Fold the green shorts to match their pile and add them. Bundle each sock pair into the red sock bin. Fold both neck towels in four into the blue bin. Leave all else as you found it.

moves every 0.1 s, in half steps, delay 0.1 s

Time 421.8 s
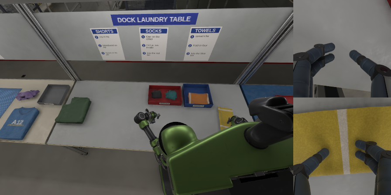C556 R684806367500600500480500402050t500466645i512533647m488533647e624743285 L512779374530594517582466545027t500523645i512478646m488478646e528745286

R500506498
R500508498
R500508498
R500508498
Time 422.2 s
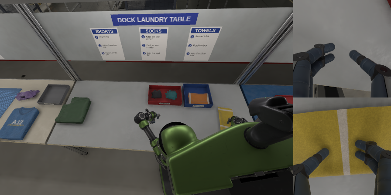C556 R684807367500600500480500402050t500466645i512533647m488533646e624743286 L512779374530594517582466545027t500523645i512478646m488478646e528745286

Rm500501500
R500504498
Ri500501500
R500504498
hold
R500506498
hold
Rm500501501
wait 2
Rt500505500i500496500m500495500
hold
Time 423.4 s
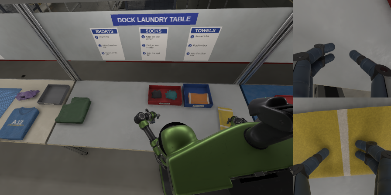C556 R684807367500600500480500402049t500467645i512533646m488532647e624743286 L512779374530594517582466545027t500523645i512478646m488478646e528745286

Ri500495500m500495500
Rt500505500i500496500m500495500
Rt500505500i500496500m500495500
R500504498t500505500i500496500m500495500
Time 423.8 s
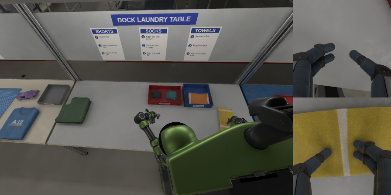C556 R684807367500600500480500402040t500471645i512529646m488528647e624743286 L512779374530594517582466545027t500523645i512478646m488478646e528745286

Rt500505500i500496500m500495500
R500506498t500505500i500496500m500495500
Rt500505500i500496500m500495500
Rt500505500i500496500m500495500
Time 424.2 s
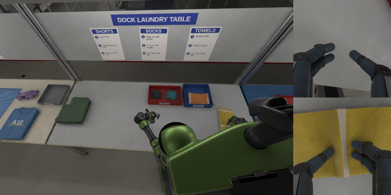C556 R684807367500600500480500402030t500477645i512525646m488524646e624743286 L512779374530594517582466545027t500523645i512478646m488478646e528745286

R500504498t500505500i500496500m500495500
Rt500505500i500496501m500495500
R500506498t500505500i500496501m500495500
Rt500505500i500496500m500495500
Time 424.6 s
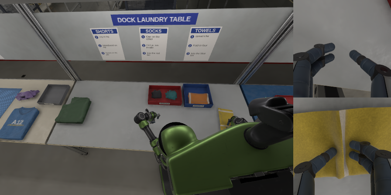C556 R684807367500600500480500402021t500482645i512521647m488519647e624743286 L512779374530594517582466545027t500523645i512478646m488478646e528745286

Rt500505500i500495500m500495500
Rt500505500i500495500m500495500
R500504498t500505500m500495500
Rt500506500i500495500m500495500
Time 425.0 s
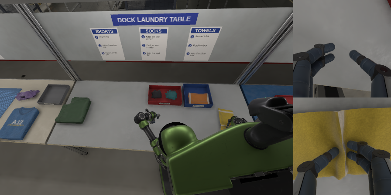C556 R684807367500600500480500402012t500487646i512517647m488515647e624743286 L512779374530594517582466545027t500523645i512478646m488478646e528745286

R500506498t500506500i500495500m500495500
Rt500506500i500495500m500494500
Rt500501499i500494500m500493499
Ri500494500m500497499
R498506498i500493499m500498499
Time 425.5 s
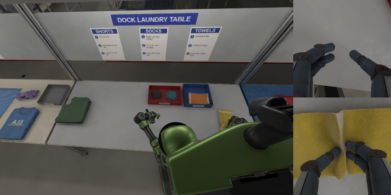C556 R684807367500600500480500402007t500489647i512513647m488513648e624743286 L512779374530594517582466545027t500523645i512478646m488478646e528745286

Ri500496499
Rt500511495i500492496m500491496
R500506498t500520490i500485493m500484493
Rt500527485i500480490m500479490
Rt500525486
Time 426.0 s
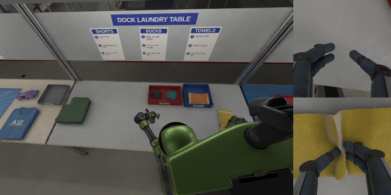C556 R684807367500600500480500402002t500491645i512510646m488509646e624743286 L512779374530594517582466545027t500523645i512478646m488478646e528745286

hold
Rt500523487
hold
R500506498
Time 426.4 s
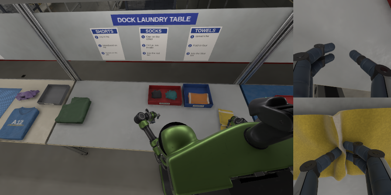C556 R684808367500600500480500402001t500491644i512510646m488509646e624743286 L512779374530594517582466545027t500523645i512478646m488478646e528745286

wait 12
R500504498
hold
hold
hold
R500474498
R500448498
R500422498
R500412498500498500500
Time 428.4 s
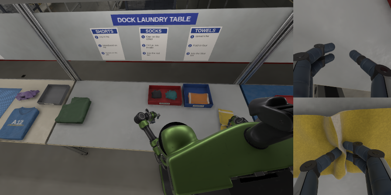C556 R684803367500600500480500402000t500492644i512509646m488509646e624742285 L512779374530594517582466545027t500523645i512478646m488478646e528745286

R500408500500496500500
R500408502502494500500
R499408504504490501500
R499410508506486501500
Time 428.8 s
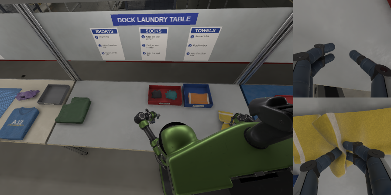C556 R684790367500600500482500402000t500492644i512509646m488509646e624743286 L512779374530594517582466545027t500523645i512478646m488478646e528745286

R500410514508480501500
R499412518510474500500
R500414524512470500500
R498420528512466500500
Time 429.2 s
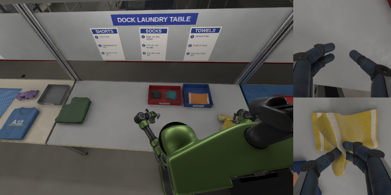C556 R684774370500600505493505400000t500492644i512509646m488509646e627744290 L512779374530594517582466545027t500523645i512478646m488478646e528745286

R499428534510464500500
R498436540510462500500
R499446544508462499500
R499452548509462497500m500483492
